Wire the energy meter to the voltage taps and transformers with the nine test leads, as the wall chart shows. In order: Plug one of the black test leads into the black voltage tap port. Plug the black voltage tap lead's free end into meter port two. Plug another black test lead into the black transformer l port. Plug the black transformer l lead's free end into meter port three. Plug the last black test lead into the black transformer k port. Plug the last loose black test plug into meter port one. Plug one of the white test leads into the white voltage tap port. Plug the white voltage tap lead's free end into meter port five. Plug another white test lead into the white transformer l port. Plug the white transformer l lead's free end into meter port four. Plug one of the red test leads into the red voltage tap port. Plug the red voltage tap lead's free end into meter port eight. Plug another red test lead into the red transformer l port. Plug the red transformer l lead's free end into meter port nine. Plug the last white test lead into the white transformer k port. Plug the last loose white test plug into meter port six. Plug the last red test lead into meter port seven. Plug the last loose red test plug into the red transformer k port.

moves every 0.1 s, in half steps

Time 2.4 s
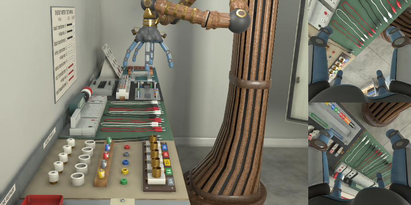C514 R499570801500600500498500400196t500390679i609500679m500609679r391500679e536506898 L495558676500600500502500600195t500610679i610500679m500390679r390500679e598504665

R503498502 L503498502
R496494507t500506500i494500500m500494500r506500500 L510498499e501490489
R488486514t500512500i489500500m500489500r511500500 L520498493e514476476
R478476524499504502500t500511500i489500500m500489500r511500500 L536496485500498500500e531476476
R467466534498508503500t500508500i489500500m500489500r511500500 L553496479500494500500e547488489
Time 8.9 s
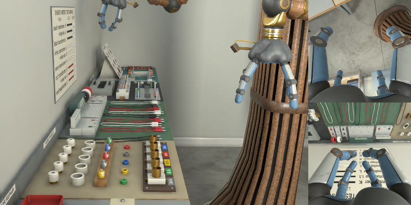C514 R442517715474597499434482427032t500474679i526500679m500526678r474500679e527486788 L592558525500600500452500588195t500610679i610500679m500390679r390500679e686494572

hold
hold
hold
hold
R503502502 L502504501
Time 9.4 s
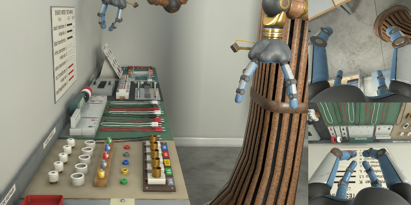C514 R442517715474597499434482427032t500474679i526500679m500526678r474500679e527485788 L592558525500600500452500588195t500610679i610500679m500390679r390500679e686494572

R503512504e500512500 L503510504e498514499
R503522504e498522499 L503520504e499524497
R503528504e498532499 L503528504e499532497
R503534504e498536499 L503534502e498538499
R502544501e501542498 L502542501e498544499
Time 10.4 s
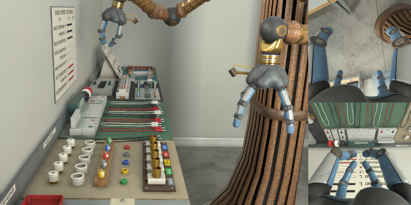C514 R442538715474597499434482427032t500474679i526500679m500526678r474500679e528504788 L592579525500600500452500588195t500610679i610500679m500390679r390500679e686512572

R502538501e498540499 L502540501e497542498
R502538501e498538499 L502538501e497542498
R503540502e498540499 L501538503e498540499
R503538502e498540499 L501538503e499540497
R503538504e498540499 L503540502e498542499
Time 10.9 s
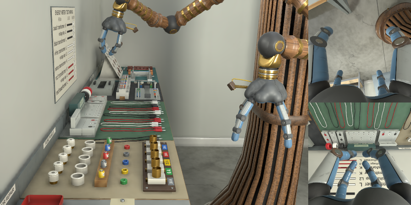C514 R442549715474597499434482427032t500474679i526500679m500526678r474500679e528516788 L592590525500600500452500588195t500610679i610500679m500390679r390500679e686523572

R501538503e498540499 L503538502e498542499
R502540501e498540499 L502538501e498542499
R503538502e498540499 L502538501e497540496
R503540502e500540500 L502540501e499542497
R502540501e498542499 L502540501e498542499
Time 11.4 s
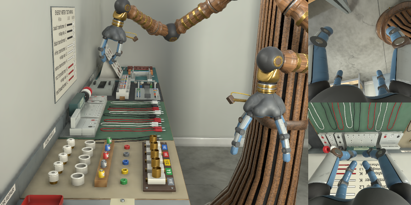C514 R442561715474597499434482427032t500474679i526500679m500526678r474500679e528527788 L592602525500600500452500588195t500610679i610500679m500390679r390500679e686535572

R502536501e498540499 L503536502e498542499
R503540502e498540499 L503538504e498542499
R503540504e500540500 L501540503e499542497
R501540503e498542499 L502540501e497542496
R502538501e498542499 L502540501e499542497
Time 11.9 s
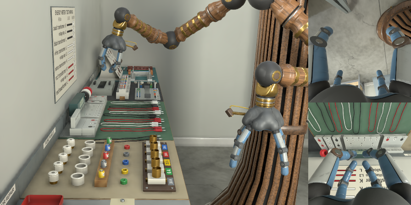C514 R442572715474597499434482427032t500474679i526500679m500526678r474500679e528538788 L592613525500600500452500588195t500610679i610500679m500390679r390500679e686546572

R503540502e498542499 L502540501e498542499
R503540502e500540500 L502540501e498542499
R502538501e498540499 L503538502e498542499
R502534501e497538498 L503534502e499542497
R501526503e496534500 L502526501e498538495
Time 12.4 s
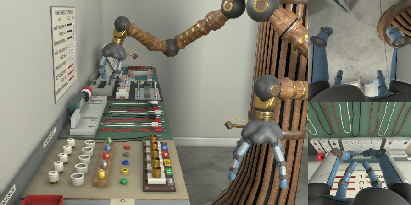C514 R442583715474597499434482427032t500474679i526500679m500526678r474500679e527550787 L592623525500600500452500588195t500610679i610500679m500390679r390500679e686558572

R503518504e496522500 L501518503e498526495
R503508502e498510499 L501510503e499512497
L502502501
hold
R501502503
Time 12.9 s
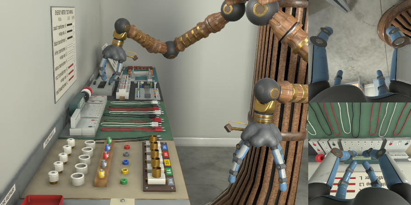C514 R442584715474597499434481427032t500474679i526500679m500526678r474500679e527553788 L592625525500600500452500588195t500610679i610500679m500390679r390500679e686561571

hold
hold
R510500490
R518500476
R526502462500500496500e481480497
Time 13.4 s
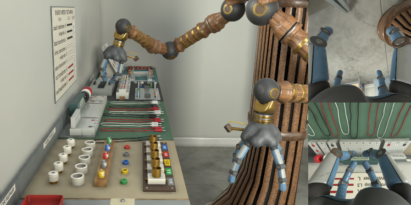C514 R445585711474597499434482427032t500474679i526500679m500526678r474500679e527554786 L592625525500600500452500588195t500610679i610500679m500390679r390500679e686561571

R534504448501498494500e467452502
R540506431502496488500e453434494
R548510417502494480500e446436474
R552514414501494478500e444440460
R553518413501494478500e455466445
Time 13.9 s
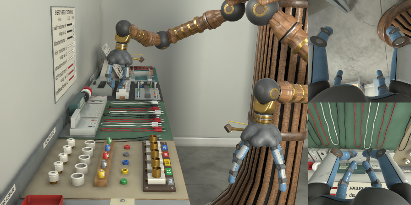C514 R457588691489599501435493424032t500474679i526500679m500526678r474500679e514538782 L592625525500600500452500588195t500610679i610500679m500390679r390500679e686561571

R551520412502492476500e459476434
R551524412502492476500e459474429
R550526413501494478500e468488425
R552532414501494478500e479508418
R548534417501494478500e487518413
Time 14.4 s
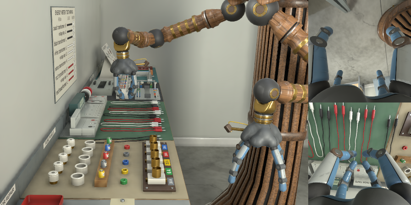C514 R470595668508600503440508421032t500474679i526500679m500526678r474500679e505534761 L592625525500600500452500588195t500610679i610500679m500390679r390500679e686561571

R547538419501494478500e490518410
R547544419502492476500e494518408
R546548420501492478500e499520408
R544552424500494479500e505522409
R541552429501496482500e510520412
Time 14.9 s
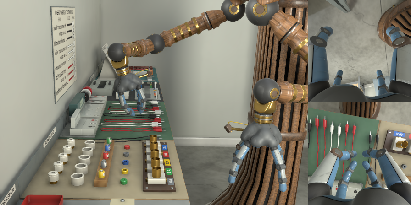C514 R483608646530595507448522417032t500474679i526500679m500526678r474500679e504540736 L592625525500600500452500588195t500610679i610500679m500390679r390500679e686561572

R535548441501496487500e511516426
R530542455499498493500
R522532469
R515520481
R507510492
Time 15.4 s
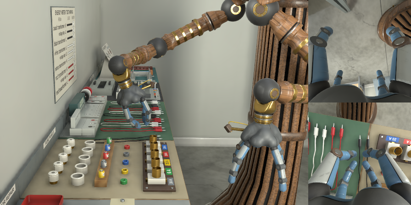C514 R490618634537593509451527417032t500474679i526500679m500526678r474500679e507543723 L592625525500600500452500588195t500610679i610500679m500390679r390500679e686561572

R504502497
hold
hold
hold
R517498507501502498500
R533500511499508497500
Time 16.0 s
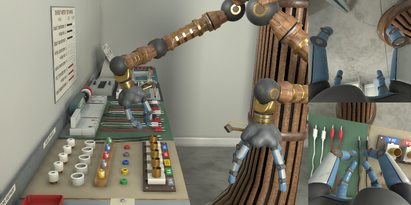C514 R492619634537593508450527418032t500474679i526500679m500526678r474500679e507544723 L592625525500600500452500588195t500610679i610500679m500390679r390500679e686561572

R545504514499514497500
R550508516500520496500e514528537
R550524516500522496500
R545540514500520496500
R529548509
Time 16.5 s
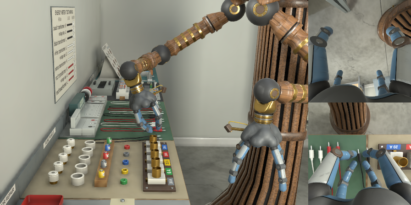C514 R505626637541591501438529427032t500474679i526500679m500526678r474500679e512554733 L592625525500600500452500588195t500610679i610500679m500390679r390500679e686561572

R511544504
R503532502
R503520502t500502500i497500500m500499501r503500500
R502508501t500505500i495500500m500496501r505500500
R503506502i495500500
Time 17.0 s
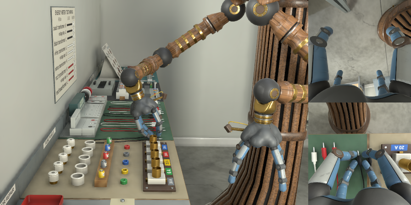C514 R505632637541591501438529427026t500478679i523500679m501523679r478499679e514557733 L592625525500600500452500588195t500610679i610500679m500390679r390500679e686561572

R504506500t500505500i495500500m499496500r505501500
Rt500505500i495500500m499496500r504501500
R504506500t500505500i494500499m499501500r499502500
R507506499t500505500i494500499r498502500
Rt500505500i495500500
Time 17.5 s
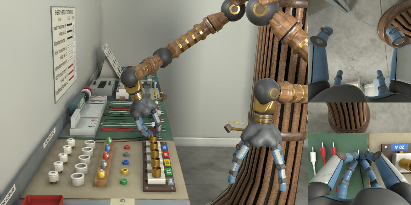C514 R505632636541591501437529427016t500485679i515500679m501520677r480498678e515557732 L592625525500600500452500588195t500610679i610500679m500390679r390500679e686561572

R506506501t500501499i498500499m499499500r502502500
Rt500503497i495500496m500494497r507502497
R504504500m499494498r507502497
R506498501
R505488498
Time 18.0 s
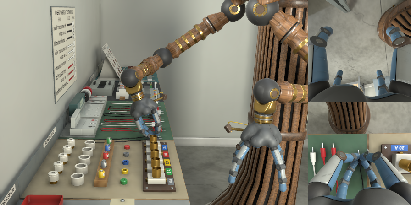C514 R505633636541591501438529427014t500486677i512500676m502519677r482498677e515557732 L592625525500600500452500588195t500610679i610500679m500390679r390500679e686561572

R505478496499496497500m498494498
R503470490500492496500t500501500i500500501m498497499r502502499e487478479
R503470481501488494500e485472462
R507476472500486491500t500499501i501499501m498498499r501503500e489476450
R509492471499488493500
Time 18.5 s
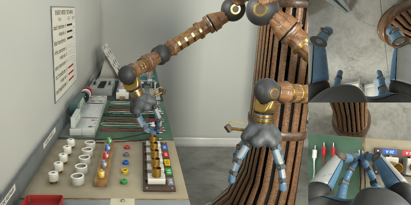C514 R506626631546589505447532422013t500486678i512500677m502519678r482498678e512553725 L592625525500600500452500588195t500610679i610500679m500390679r390500679e686561572

R508508477500492496500
R505512487
R502512497
hold
Rt500501499i499500499m498497498r504502498
